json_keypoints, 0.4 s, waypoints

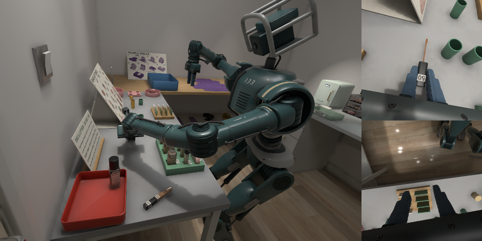R 310 -330 1032, 0 0 -100, -34 94 0, 42. L 606 13 829, 18 -67 -72, -97 -26 0, 17. Base. Camera 441 777 1305, -8 -90 -43, -99 4 11
{"right": {"points": [309.7, -330.1, 1151.8, 320.6, -359.5, 1031.9, 299.4, -300.8, 1031.8]}, "left": {"points": [584.1, 93.2, 914.9, 587.7, 8.0, 828.5, 623.5, 17.5, 828.6]}, "base": [0.0, 0.0, 0.000]}

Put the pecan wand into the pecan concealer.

{"right": {"points": [309.8, -329.8, 1151.9, 320.7, -359.3, 1032.0, 299.5, -300.6, 1031.9]}, "left": {"points": [552.6, 77.6, 992.8, 557.2, 11.4, 891.5, 588.8, 13.7, 896.6]}, "base": [-0.3, 0.1, 0.000]}
